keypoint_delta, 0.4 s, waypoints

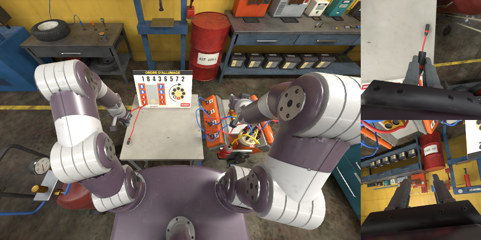R 280 500 448, 20 53 82, -97 1 23, 50. L -310 658 401, -9 99 12, -96 -12 25, 14. Base. Head 0 57. Camera 1751, 0 84 54, 100 0 0

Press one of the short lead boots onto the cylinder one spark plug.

R457507503468504514465502493 L518422497512481564482483567 B500500500
